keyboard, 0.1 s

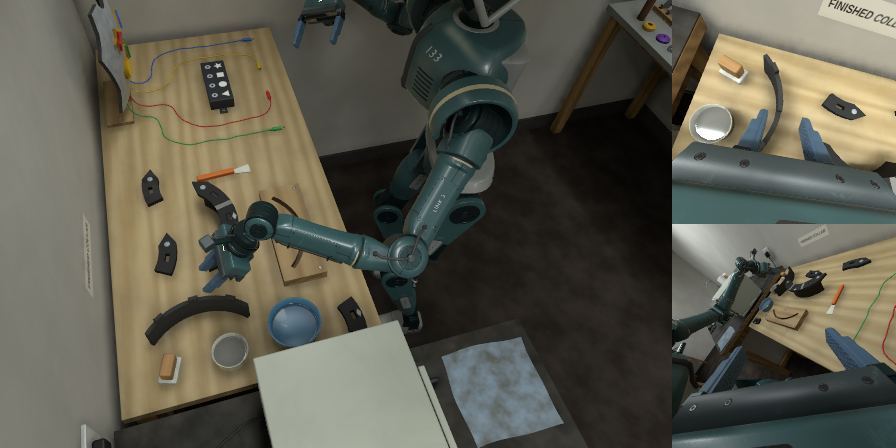R -6 860 1204, -22 39 -89, -82 43 39, 110. L -220 1001 549, -59 79 -19, -30 1 95, 44. Base. Camera 1139, 5 82 57, 100 -6 0

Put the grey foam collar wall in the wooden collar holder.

L> a5 f7 s3 q1 j2
